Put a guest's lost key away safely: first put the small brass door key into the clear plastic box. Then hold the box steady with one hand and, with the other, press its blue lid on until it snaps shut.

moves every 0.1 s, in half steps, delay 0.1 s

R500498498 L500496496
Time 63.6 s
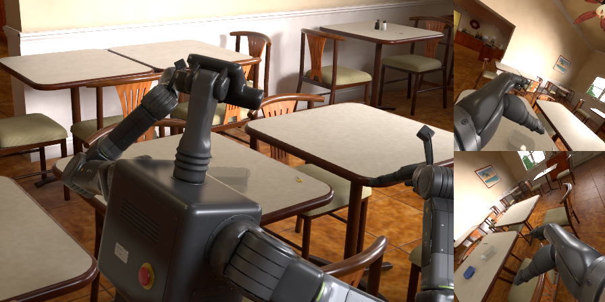C520 R593636580439540568576505565096t515488623i521606624m504606625r487607622l472604602e590674479 L478609678566527570561536429096t515512623i521394624m504394625r487393622l472396602e409663638

R500496496
R498494496e506502504 L498494496e502500504
Re512508508 Le504502510
Re516514514 Le506502514
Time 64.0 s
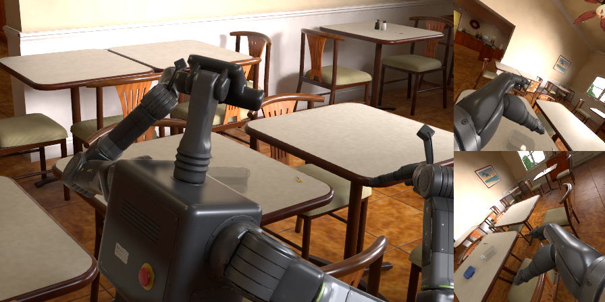C520 R593636580439540568576505565096t515488623i521606624m504606625r487607622l472604602e591675480 L477609678566527570561536429096t515512623i521394624m504394625r487393622l472396602e409663639

R500494498e520516515 Le506502516
Re525516519 Le509502518
Re529520521 L498494496e509502520
Re531522525 Le511502520
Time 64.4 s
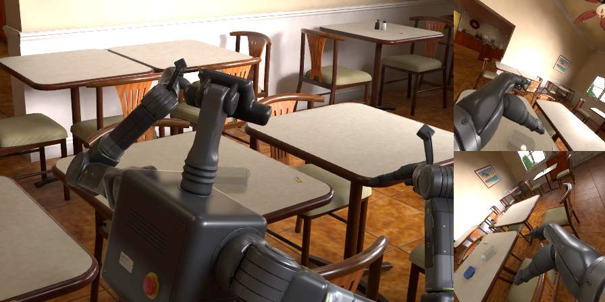C520 R593636580439540568576505565096t515488623i521606624m504606625r487607622l472604602e596678483 L478609678566527570560536429096t515512623i521394624m504394625r487393622l472396602e411663643

Re531520525 Le511502518
Re531518525 Le510504516
R498496496e531518527 Le512506514
Re529518527 L500498496e512506512
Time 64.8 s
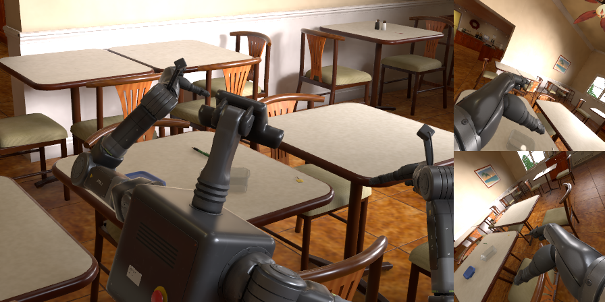C520 R593636580439540568576505565096t515488623i521606624m504606625r487607622l472604602e602682488 L478609678566527570561536429096t515512623i521394624m504394625r487393622l472396602e413664646

R500498498e525516523 Le510506510
R500498496e519512519 L500498496e508506508
R498500496e512512514 L498498496e506506506
Re508508510
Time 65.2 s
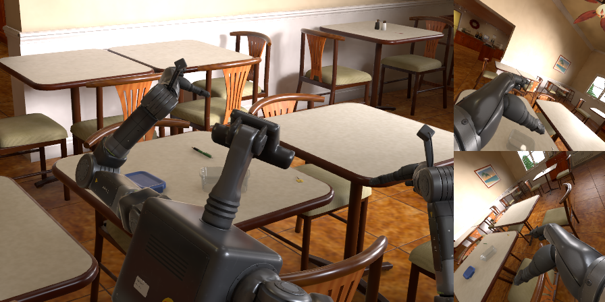C520 R593636580439540568576505565096t515488623i521606624m504606625r487607622l472604602e606685492 L478609678566527570561536429096t515512623i521394624m504394625r487393622l472396602e415665648

R500500498
hold
hold
hold
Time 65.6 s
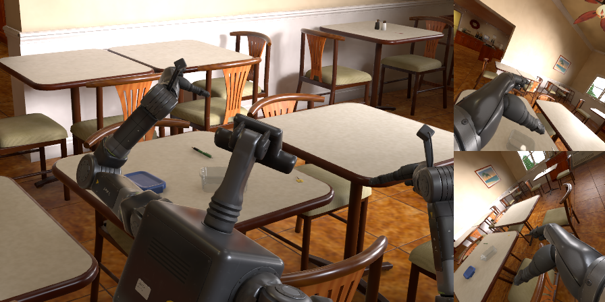C520 R593636580439540568576504565096t515488623i521606624m504606625r487607622l472604602e607685493 L478609678566527570561536429096t515512623i521394624m504394625r487393622l472396602e415665648

hold
hold
Lt505497501i500497499m500499500
Lt534476501i501487494m500492499r500497499
Lt557446489i503478488m500478495r499488496l498496497
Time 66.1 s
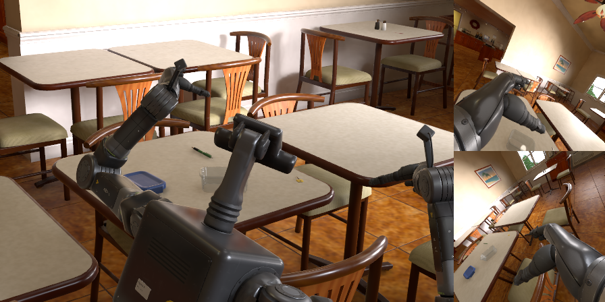C520 R593636580439540568576505565096t515488623i521606624m504606625r487607622l472604602e607685493 L478609678566527570561536429096t526506625i521390623m504391625r487393621l472396602e415666648

Lt552421469i505469477m500465486r497476488l494493495
Lt514413454m500469484r496473484l491487489
Lt484435462m501481487r497481487l491485486
Lm501490491r498490492l494489489
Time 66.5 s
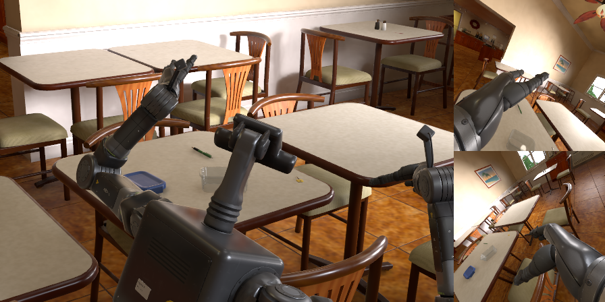C520 R593636580439540568576505565096t515488623i521606624m504606625r487607622l472604602e607685493 L478609678566527570561536429036t571410582i526363604m504354609r484363606l464386595e415666648

Lt490491495i499499499m500496496
Lt497505505i494520515m499518512r500508505l498498498
Lt494520511i491553525m499567518r502543518l501519511
Lt484533511i493577519m501598487r505586499l509560508
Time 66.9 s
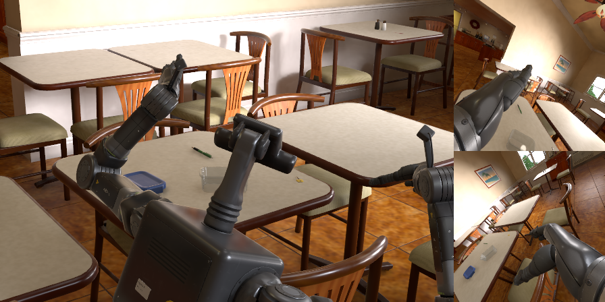C520 R593636580439540568576505565096t515488623i521606624m504606625r487607622l472604602e607685493 L478609678566527570561536429010t557406583i520385620m504377622r484375613l461386595e415666648

Lt472542502i498566505m502580458r506585462l515576480
Lt471537493i500538497m502537457r505551447l513553458
Lt480525493i501514497l509519462
Lt491509495m501502493
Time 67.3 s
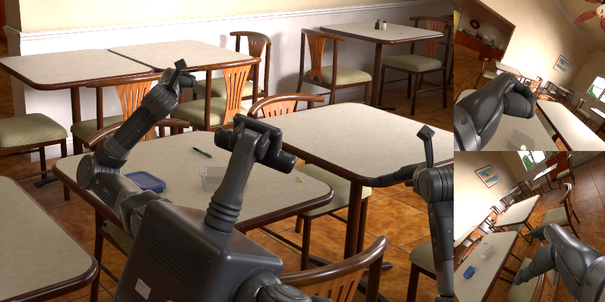C520 R593636580439540568576505565096t515488623i521606624m504606625r487607622l472604602e607685493 L478609678566527570561536429000t527453585i517449625m506456580r490460570l477461565e415666648

Lt497502497i500503499m500500495r500500496l501500495
L506500502500502502500t498502499i500502499m500500496
L514506510498504506500t498502499
L531518525496508512500
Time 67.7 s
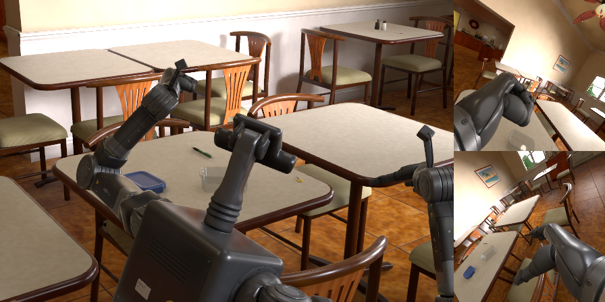C520 R593636580439540568576505565096t515488623i521606624m504606625r487607622l472604602e607685493 L479610679566529569559537428000t522456581i517452624m506456575r490460566l478461560e415666648

L551532542497514520500
L566540554495520526500
L572544560493522528500
L572544560493522528500
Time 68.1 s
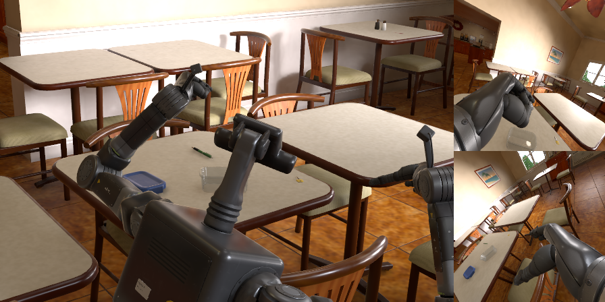C520 R593636580439540568576505565096t515488623i521606624m504606625r487607622l472604602e607685493 L492618690568543559543542420000t521456581i517452624m506457575r490460566l478461560e416666648

L574546560493522530500
L576546562495522530500
L576544560495522528500
L578544562495522528500
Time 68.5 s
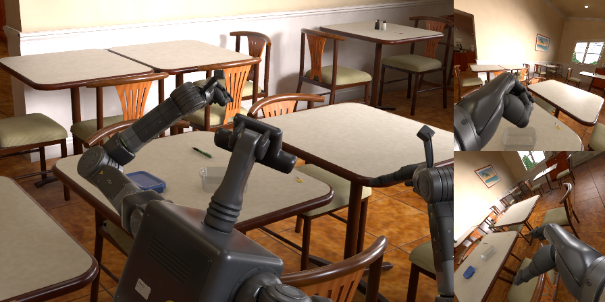C520 R593636580439540568576505565096t515488623i521606624m504606625r487607622l472604602e607685493 L507629702566559547521545413000t521456581i517452624m506457575r490460566l478461560e417659649

L578544562497520530500e530436507
L576544560501520530500
L578548560503522528500
L576544560505520526500
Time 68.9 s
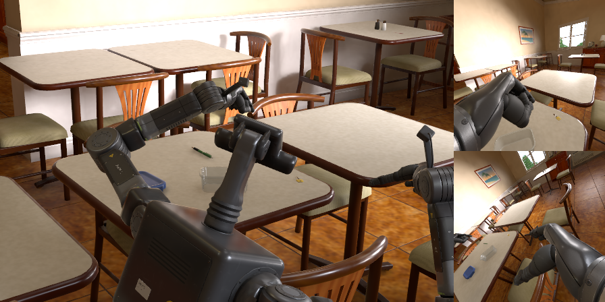C520 R593636580439540568576505565096t515488623i521606624m504606625r487607622l472604602e607685493 L523640715558573537498546411000t521456581i517452624m506457575r490460566l478461560e425646650

L578544558507520528500
L580544558509520528500
L580546558509520526500
L578548560509520526500
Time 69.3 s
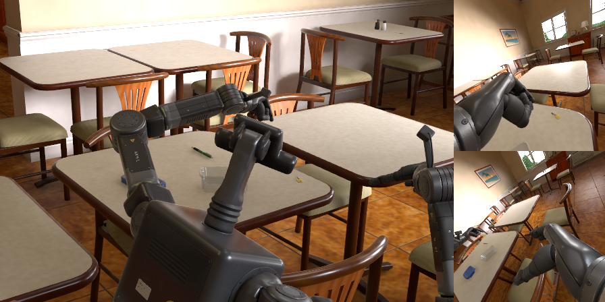C520 R593636580439540568576505565096t515488623i521606624m504606625r487607622l472604602e607685493 L539650727547582533476548415000t521456581i517452624m506457575r490460566l478461560e441635652

L580546560511522528500
L580546558511522528500
L578548556511520526500
L567562548509518522500
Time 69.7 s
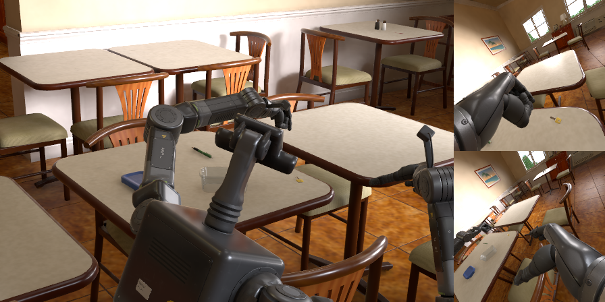C520 R593636580439540568576505565096t515488623i521606624m504606625r487607622l472604602e607685493 L554661739536588532455546423000t521456581i517452624m506457575r490460566l478461560e464635655

L555580538509514518500
L537594525506510514500
L518602509506506508500
L504598500504504504500
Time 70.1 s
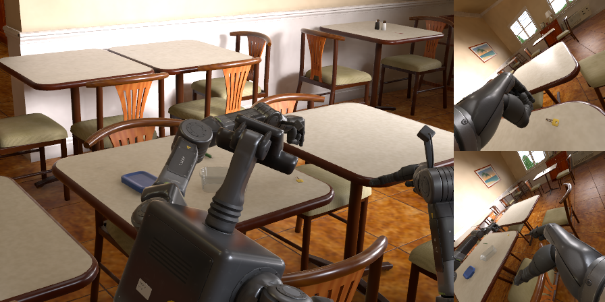C520 R593636580439540568576505565096t515488623i521606624m504606625r487607622l472604602e607685493 L562680745529590533444544429000t521456581i517452624m506457575r490460566l478461560e478646658

L498590496502502502500
L500572496502502502500
L500548496
L502524496
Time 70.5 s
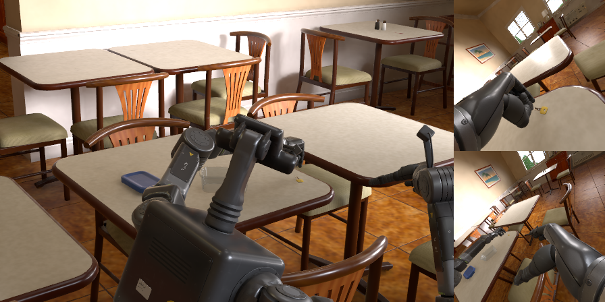C520 R593636580439540568576505565096t515488623i521606624m504606625r487607622l472604602e607685493 L562696746528590534443544431000t521456581i517452624m506457575r490460566l478461560e478652659

hold
hold
hold
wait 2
L498494492
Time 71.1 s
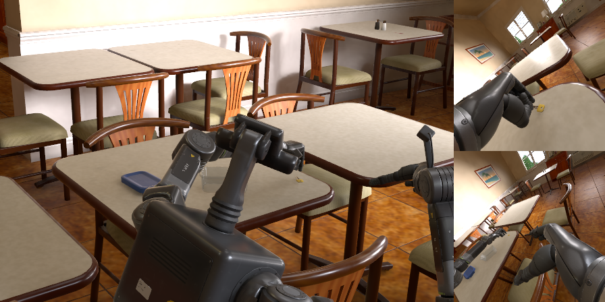C520 R593636580439540568576505565096t515488623i521606624m504606625r487607622l472604602e607685493 L562697746528590534443544431000t521456581i517452624m506457575r490460566l478461560e478652659

hold
hold
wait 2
L498498496
L498504496
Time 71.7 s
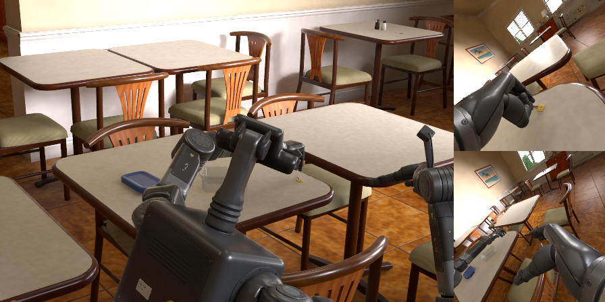C520 R593636580439540568576505565096t515488623i521606624m504606625r487607622l472604602e607685493 L562697745528590534443544431000t521456581i517452624m506457575r490460566l478461560e478652659

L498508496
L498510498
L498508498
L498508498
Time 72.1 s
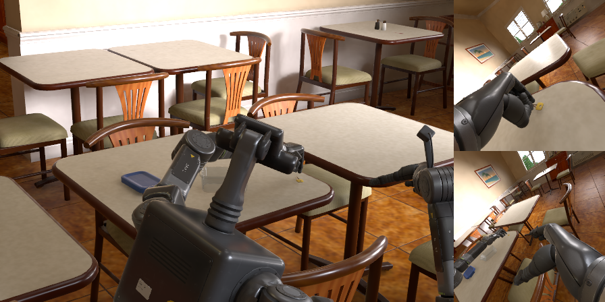C520 R593636580439540568576505565096t515488623i521606624m504606625r487607622l472604602e607685493 L562699746528590534443544431000t521456581i517452624m506457575r490460566l478461560e478653659

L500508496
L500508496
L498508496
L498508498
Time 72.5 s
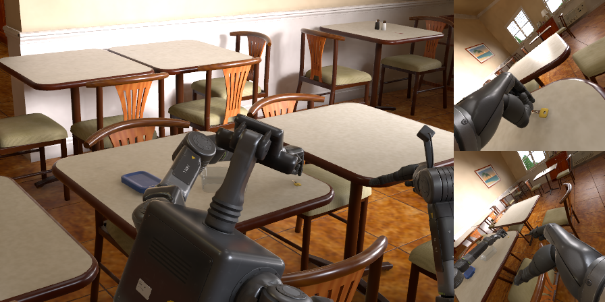C520 R593636580439540568576505565096t515488623i521606624m504606625r487607622l472604602e607685493 L562702746528590534443544431000t521456581i517452624m506457575r490460566l478461560e479654659

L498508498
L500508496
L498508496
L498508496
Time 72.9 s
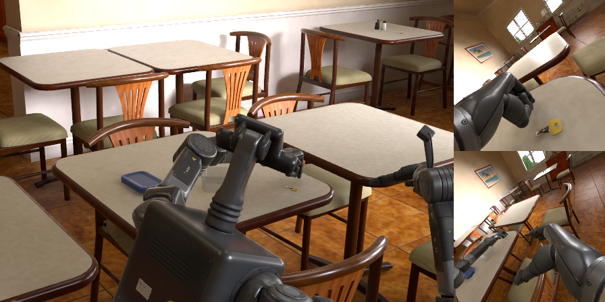C520 R593636580439540568576505565096t515488623i521606624m504606625r487607622l472604602e607685493 L562704746528590534443544431000t521456581i517452624m506457575r490460566l478461560e479655659

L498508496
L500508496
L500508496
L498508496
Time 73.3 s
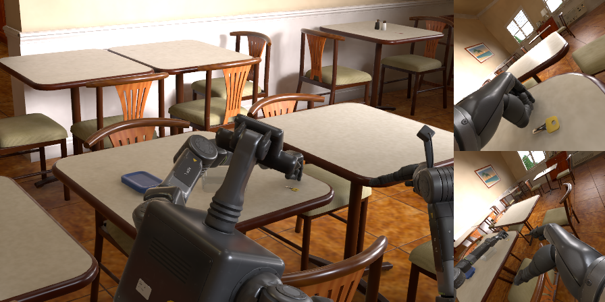C520 R593636580439540568576505565096t515488623i521606624m504606625r487607622l472604602e607685493 L562707746528590534443544431000t521456581i517452624m506457575r490460566l478461560e480656659

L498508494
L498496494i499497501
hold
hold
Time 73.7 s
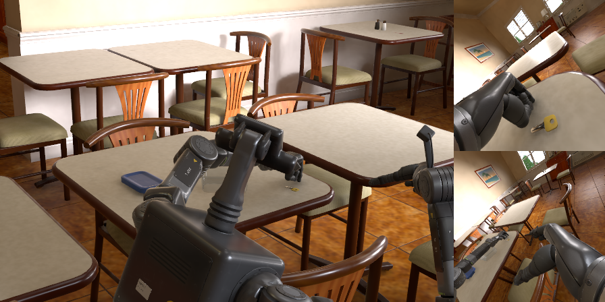C520 R593636580439540568576505565096t515488623i521606624m504606625r487607622l472604602e607685493 L562707746528590534443544431000t521456581i517450625m506457575r490460566l478461560e480656659

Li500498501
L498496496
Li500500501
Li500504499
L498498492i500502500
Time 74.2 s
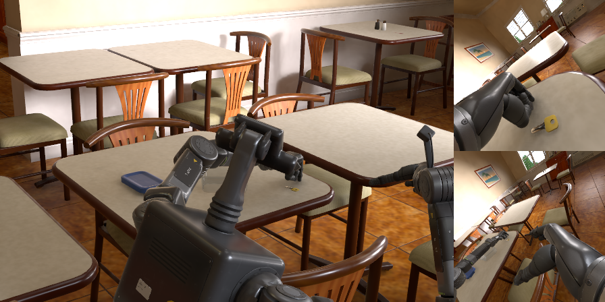C520 R593636580439540568576505565096t515488623i521606624m504606625r487607622l472604602e607685493 L562707746528590534443544431000t521456581i517449625m506457575r490460566l478461560e480656659

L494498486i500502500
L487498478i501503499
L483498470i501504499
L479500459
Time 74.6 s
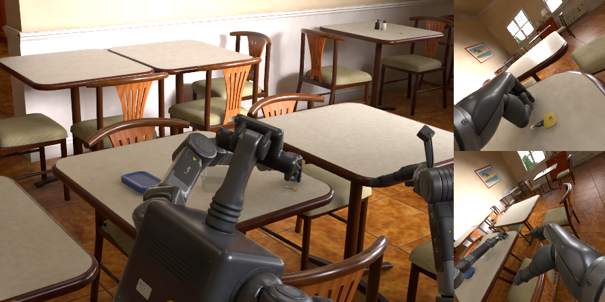C520 R593636580439540568576505565096t515488623i521606624m504606625r487607622l472604602e607685493 L561707744528590534443544431000t521456581i517450625m506457575r490460566l478461560e477652659

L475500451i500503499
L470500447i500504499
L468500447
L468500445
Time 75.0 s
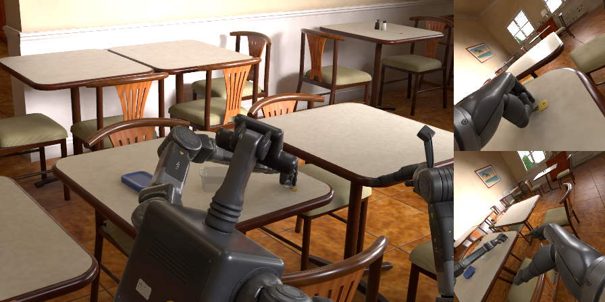C520 R593636580439540568576505565096t515488623i521606624m504606625r487607622l472604602e607685493 L555707735528590534443544431000t521456581i517452625m506457575r490460566l478461560e463651660

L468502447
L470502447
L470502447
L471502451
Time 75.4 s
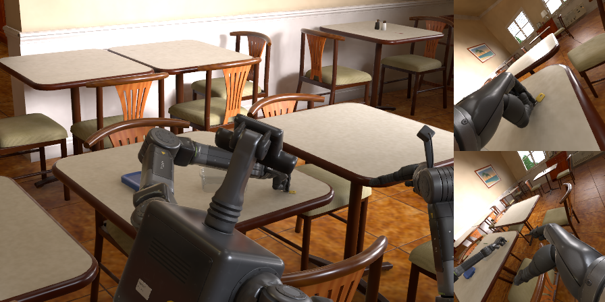C520 R593636580439540568576505565096t515488623i521606624m504606625r487607622l472604602e607685493 L549707725528589535443545431000t521456581i517453624m506457575r490460566l478461560e451652660

L475502457
L481502467
L487502476i500501500
L492502488
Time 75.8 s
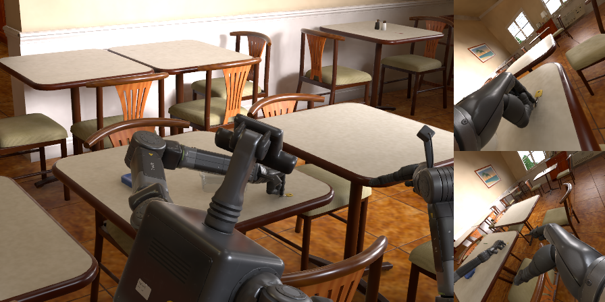C520 R593636580439540568576505565096t515488623i521606624m504606625r487607622l472604602e607685493 L545707717529589534443545431000t521456581i517453624m506457575r490460566l478461560e444654659

hold
hold
L506486500
L514480502i501504499
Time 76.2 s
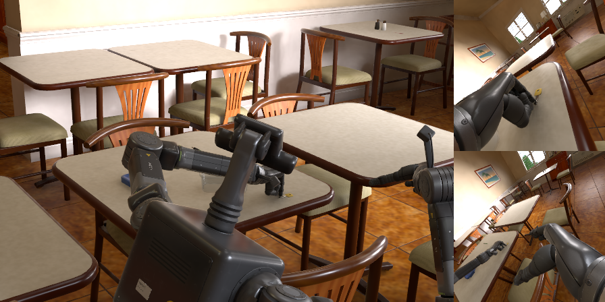C520 R593636580439540568576505565096t515488623i521606624m504606625r487607622l472604602e607685493 L544707716528590534443544431000t521456581i517450625m506457575r490460566l478461560e444654659

L528486505
L536500505i500499500
L528506503
L512506502i499498501
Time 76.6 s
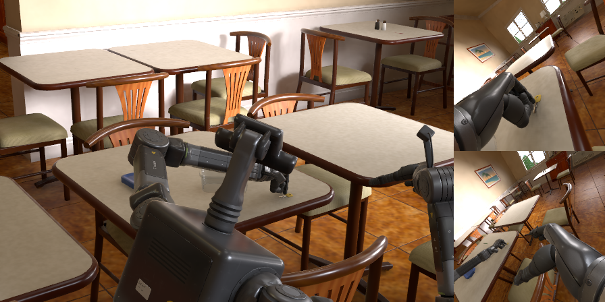C520 R593636580439540568576505565096t515488623i521606624m504606625r487607622l472604602e607685493 L550706717528590534443544431000t521456581i518454624m506457575r490460566l478461560e450651660

Li499498501
hold
Li500498501
hold
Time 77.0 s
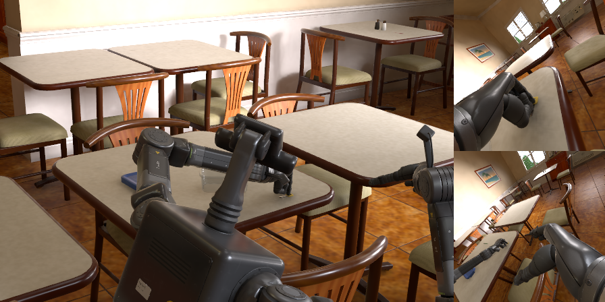C520 R593636580439540568576505565096t515488623i521606624m504606625r487607622l472604602e607685493 L551707717528590534443544431000t521456581i517453624m506457575r490460566l478461560e451652660

hold
Li499498501
L500500498
hold
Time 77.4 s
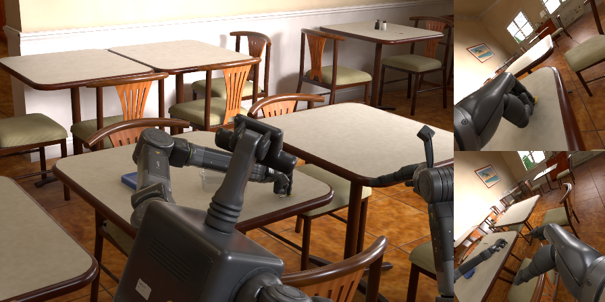C520 R593636580439540568576505565096t515488623i521606624m504606625r487607622l472604602e607685493 L551707717528590534443544431000t521456581i517452625m506457575r490460566l478461560e451652660

L500500498
L498502496
L494502494
L488500488
L479500483
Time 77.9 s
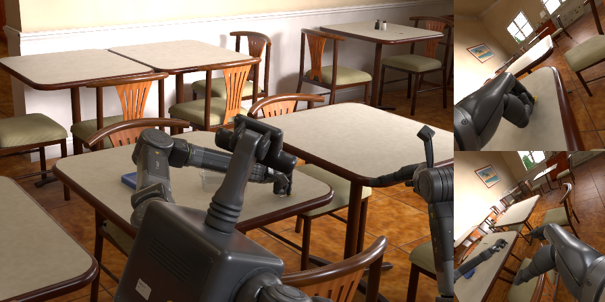C520 R593636580439540568576505565096t515488623i521606624m504606625r487607622l472604602e607685493 L550707716528590534443544431000t521456581i517451625m506457575r490460566l478461560e449652660

L471500475i500501500
L467502473
L471502475i500502499
L479502481
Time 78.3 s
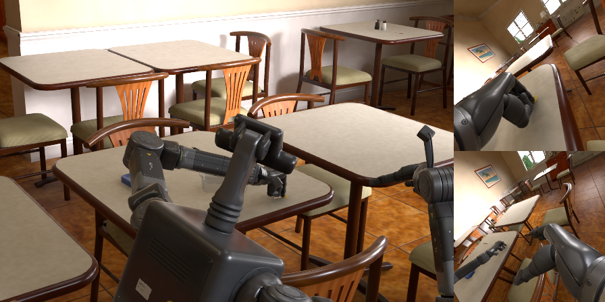C520 R593636580439540568576505565096t515488623i521606624m504606625r487607622l472604602e607685493 L544707712528590534443544431000t521456581i517449626m506457575r490460566l478461560e442654659

L488502486i500502499
hold
Li501504499
Li501505499
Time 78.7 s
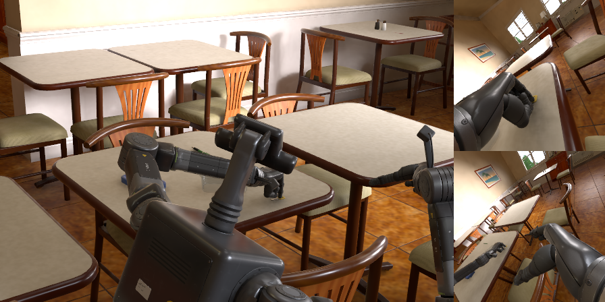C520 R593636580439540568576505565096t515488623i521606624m504606625r487607622l472604602e607685493 L543707711528590534443544431000t521456581i517448626m506457575r490460566l478461560e440654658

hold
L500496498500500500500
L498488498i501507498
L498478498i501506498
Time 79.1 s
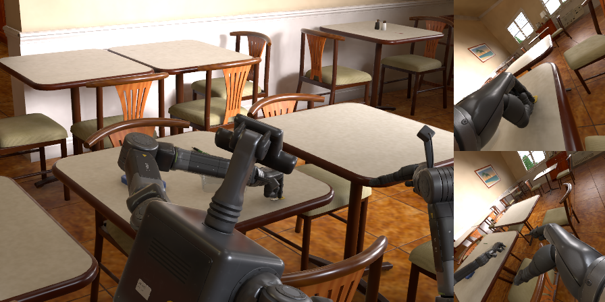C520 R593636580439540568576505565096t515488623i521606624m504606625r487607622l472604602e607685493 L543706711528590534443544431000t521456581i517453624m506457575r490460566l478461560e440654658

L498462498
L500448496i499498501
L500454496
L500470498
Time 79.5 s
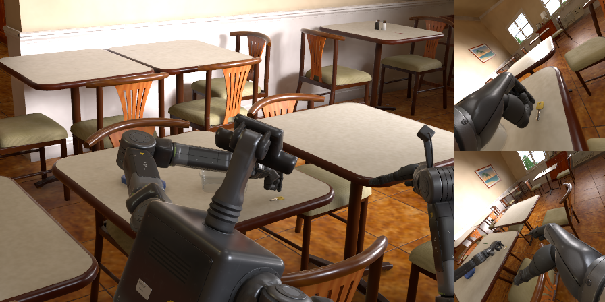C520 R593636580439540568576505565096t515488623i521606624m504606625r487607622l472604602e607685493 L543698710528590534443544431000t521456580i518454624m506457575r490460566l478461560e439652657

L500486500
L500492498i500498501
hold
hold
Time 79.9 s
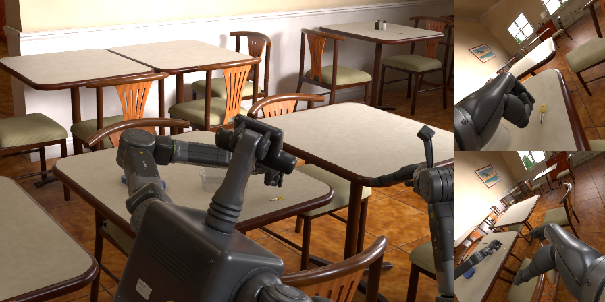C520 R593636580439540568576505565096t515488623i521606624m504606625r487607622l472604602e607685493 L543697711528590534443544431000t521456581i518452625m506457575r490460566l478461560e439651657

hold
hold
hold
L500498500
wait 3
Lt500499502i499497501
Lt499500515i499483504m500499511
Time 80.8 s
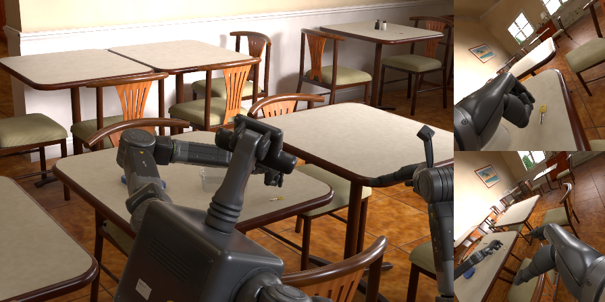C520 R593636580439540568576505565096t515488623i521606624m504606625r487607622l472604602e607685493 L543697711528590534443544431000t521456581i517451625m506457575r490460566l478461560e439651657

Lt497517537i501462504m499490532
Lt495545540i504457501m499462546
Lt495551526i505461496m501441537l501500500
Lt497537507i506477495m501456518
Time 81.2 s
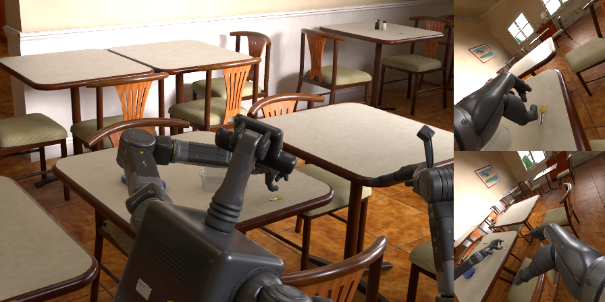C520 R593636580439540568576505565096t515488623i521606624m504606625r487607622l472604602e607685493 L543697711528590534443544431065t516494625i520405627m505422623r490460566l478461560e439651657

Lt499518498m501475502
Lt500507498m500489499
hold
hold
